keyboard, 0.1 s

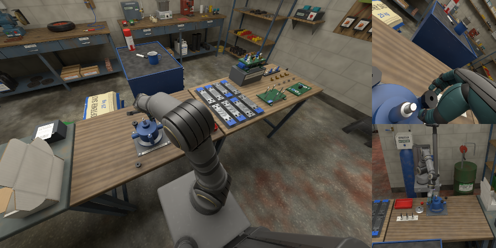R -194 527 481, -1 100 -2, -5 2 100, 38, tips 13 14 104, 20 64 105, 5 64 105. Base. Camera 659, 0 78 63, 100 0 0

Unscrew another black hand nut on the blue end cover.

> e12
